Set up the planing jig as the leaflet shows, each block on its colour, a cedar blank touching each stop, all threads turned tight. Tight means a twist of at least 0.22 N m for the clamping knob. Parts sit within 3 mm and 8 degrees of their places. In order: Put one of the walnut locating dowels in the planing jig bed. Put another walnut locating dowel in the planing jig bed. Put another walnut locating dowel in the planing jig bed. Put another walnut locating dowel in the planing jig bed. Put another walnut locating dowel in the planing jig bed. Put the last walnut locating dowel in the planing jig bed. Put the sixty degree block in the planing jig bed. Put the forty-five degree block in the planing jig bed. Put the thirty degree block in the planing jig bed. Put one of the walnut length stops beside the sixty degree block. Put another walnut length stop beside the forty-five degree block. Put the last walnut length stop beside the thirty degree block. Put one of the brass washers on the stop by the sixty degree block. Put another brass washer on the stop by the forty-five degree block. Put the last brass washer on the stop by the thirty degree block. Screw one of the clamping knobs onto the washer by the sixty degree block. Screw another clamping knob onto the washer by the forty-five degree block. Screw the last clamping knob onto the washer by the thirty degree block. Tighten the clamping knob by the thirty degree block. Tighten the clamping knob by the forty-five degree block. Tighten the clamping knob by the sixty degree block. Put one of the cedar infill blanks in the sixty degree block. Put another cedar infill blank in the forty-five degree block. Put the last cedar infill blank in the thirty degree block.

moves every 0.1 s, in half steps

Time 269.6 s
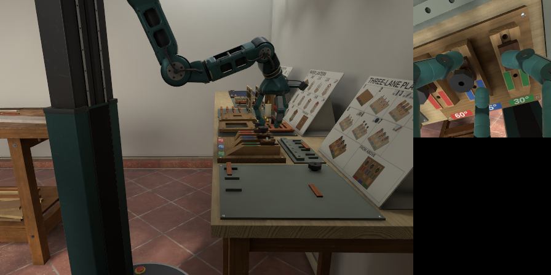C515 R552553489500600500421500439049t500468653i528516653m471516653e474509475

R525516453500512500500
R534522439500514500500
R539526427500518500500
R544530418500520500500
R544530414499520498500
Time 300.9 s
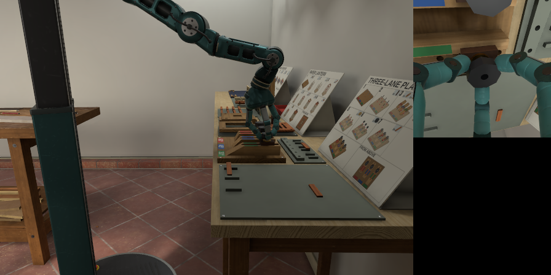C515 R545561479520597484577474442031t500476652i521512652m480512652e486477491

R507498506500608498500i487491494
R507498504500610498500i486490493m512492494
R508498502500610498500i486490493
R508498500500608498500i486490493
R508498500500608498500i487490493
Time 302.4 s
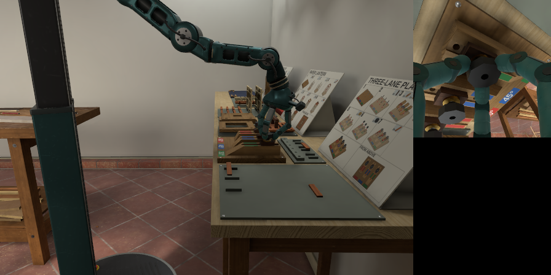C515 R546561480474597500403474499031t500477652i522512652m480512652e481484492

Rt500509496i490492495m509494496
Rt500503499i497497499m503498499
Rt500499500i501500500m499500500
Rt500499500i501501500
Rt500498500i501501500m499501500
Rt500497500i502501500m499501500
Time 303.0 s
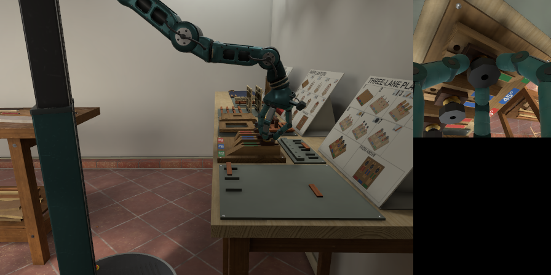C515 R546561479474597500403474499037t500475652i523513652m477513652e481484492

Rt500497500i503502500m498501499
Ri501501500
hold
Rt500499500
Rt500498500i501500500m499501501
hold
R500500502500492500500
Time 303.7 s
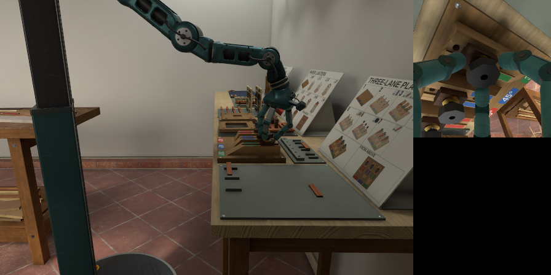C515 R546561479474597500403474498043t500470652i526515652m474515652e481484492

R498500502500454500500
R497500503500414500500
R499500504500394500500
R499500504500390500500
R498500502500390500500
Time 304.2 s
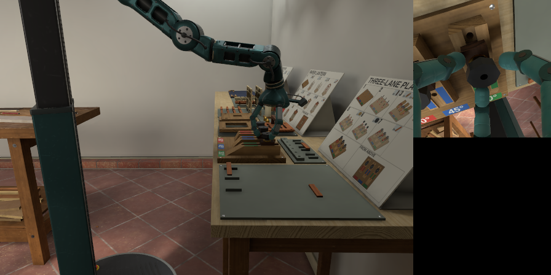C515 R546561480483596479439473426043t500470652i526515652m474515652e482483492

R498500502500390500500
R496500501502390500500
R496498499502392500500
R496498499500392500500
R496500499500390500500
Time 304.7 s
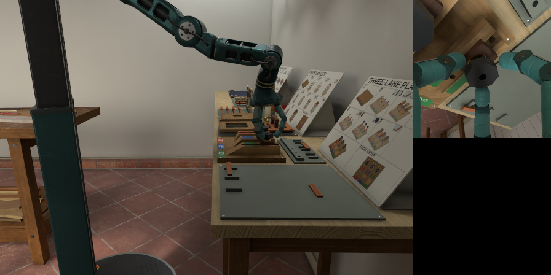C515 R545561480510596475534474410043t500470652i526515652m474515652e484481491

R496500499500390502500
R498498498500392502500
R498498498500392500500
R498500498500390500500
R498500498500390500500
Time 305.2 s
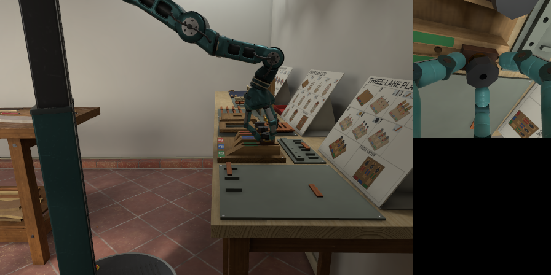C515 R545561479526596496595474484043t500470652i526515652m474515652e486477491

R500498498500390500500
R500500498498392500500
R502500498498392500500
R502500498500392502500
R502500498500390502500
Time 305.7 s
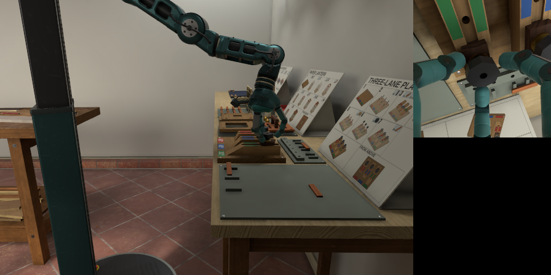C515 R546561479516596521561474574043t500470652i526515652m474515652e486478492

R502500500498390500500
R502500500498392498500
R504500501500392500500
R504500501500390500500
R504500501500390498500
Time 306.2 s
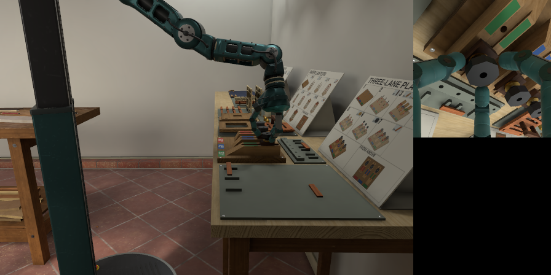C515 R546561479490596525466473590043t500470652i526515652m474515653e483482493

R502502500500392498500
R502500502500392500500
R502500502498398500500
R502500500498438498500
R500500498500478498500
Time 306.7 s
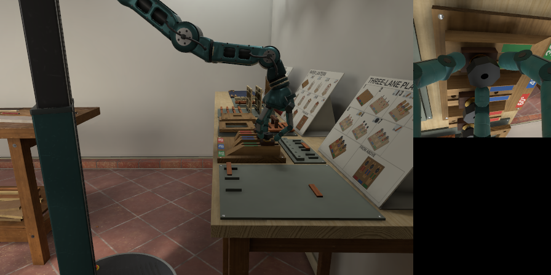C515 R546561479476597510411474539043t500470652i526515652m474515653e481484493

hold
hold
Rt500502500i498499500m502499500
Rt500504500i496498500m504497500
R500500502t500504500
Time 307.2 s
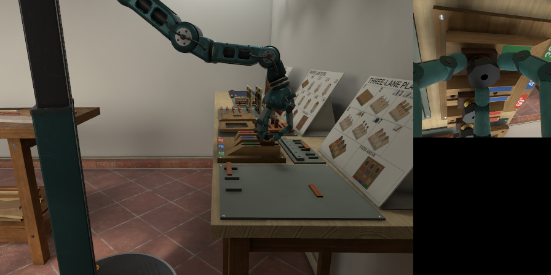C515 R546561479476597510411474538038t500473652i524514652m476514653e481485492

Rt500504500i496498500m504497500
Rt500504500i501500500m505497500
Rt500504500m501500500
Rt500502499i496498498m504498498
Rt500505498i490494496m508495496
Rt500504498
Rt500505498m509495497
Rt500507497i490494496m510494495
Ri489494496m511494495
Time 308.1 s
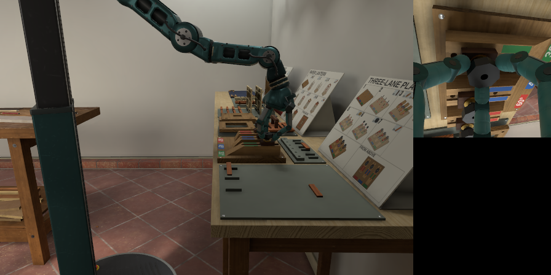C515 R546561479476597510411474538033t500476652i522513652m479512652e481485493

R500500500500508500500t500507497i488493496m511494495
R498500500500548500500m511494495
R497500497500588500500
R496500499500606500500t500508497i488493495m512494495
R496500499500610502500t500509496i487492494m514493494
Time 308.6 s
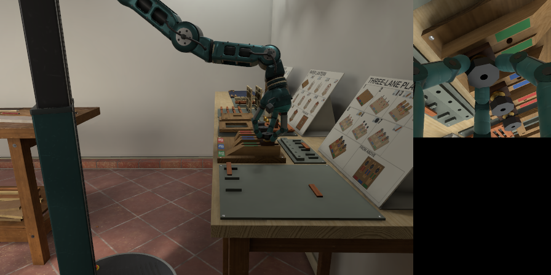C515 R546561479488597523453474584032t500476652i522513652m479512652e481484493

R496500501500610502500t500511496i485492493m515492493
R496500501500610500500m515492493
R495500503500610500500m515492493
R497498503500610502500m515492493
R497500503502610502500
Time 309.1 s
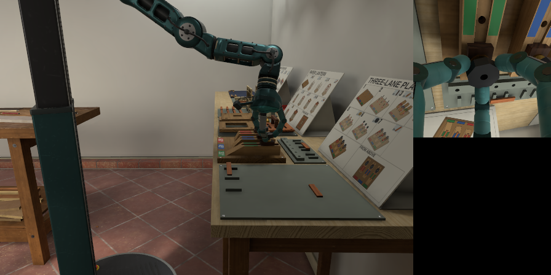C515 R545561479514597522550474583032t500476652i522513652m479512652e484481493

R499500504502610500500
R499498506500610500500
R501498506500610500500
R501500506502610500500
R503500505502610500500
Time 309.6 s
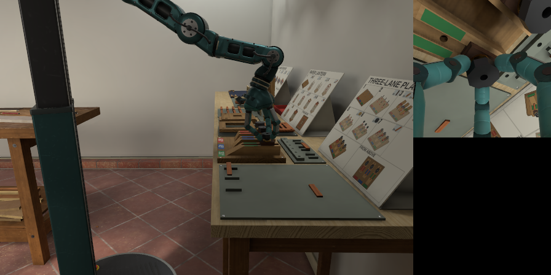C515 R545561479526596499596474498032t500476652i522512652m479512652e486478492

R503498505502610500500
R505498505502610498500
R505500503502608498500
R505498503502608498500
R506498501500610498500
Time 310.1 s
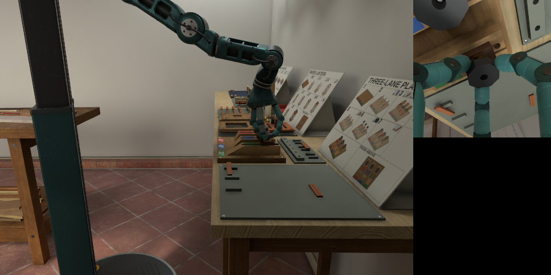C515 R545561480512597477547474416032t500476652i522512652m479512652e486478491

R506500501500610498500
R506500499500610498500
R506500499500610498500
R505500497500610500500
R505500497500608500500
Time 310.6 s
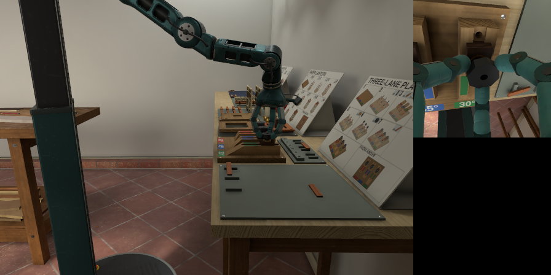C515 R546561480486596478450473418032t500476652i522512652m479512652e484481491

R503500497500608498500
R503500497498610498500
R501500496498610500500
R501500496500602500500
R500500498500562498500
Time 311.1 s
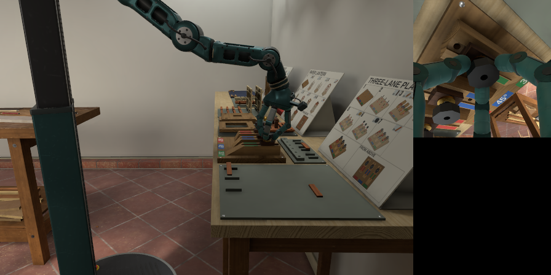C515 R546561479474597499404474495032t500477652i522512652m479512652e482484492

R500500500500522500500
hold
Rt500508497i488493495m513493494
R500498500498498500500t500506497i491495496m510494495
Rt500502499i497498499m504498499
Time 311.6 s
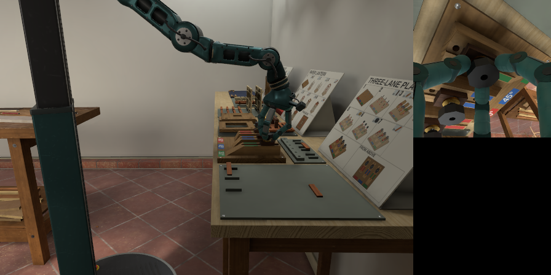C515 R546561479474597499403474499032t500476652i522513652m479512652e481484492

Rt500499500i501500500m499500500
R500500500t500499500
Rt500498500i501501500m499501500
Rt500498500i502501500m498501500
Rt500497500i503502500m497502500
Ri502501500
Rt500498500
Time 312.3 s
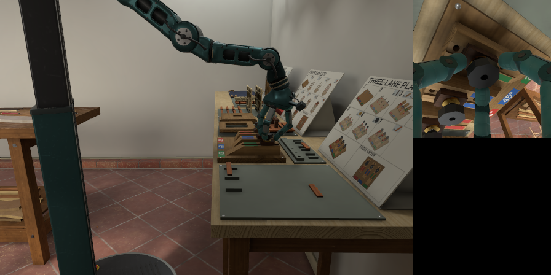C515 R546561479474597499403474499042t500471652i526515652m474515653e481484492

Rt500498501
hold
Rt500499500
R500500502500492500500
R500500502500454500500
R497500503500412500500
R497500503500394500500
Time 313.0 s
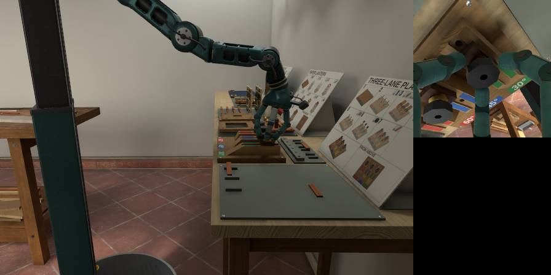C515 R546561480476596490410474466043t500470652i526515652m474515653e481484492

R497500503500392500500
R500498502502390500500
R498498502502390500500
R498500500500390500500
R496500499500392500500
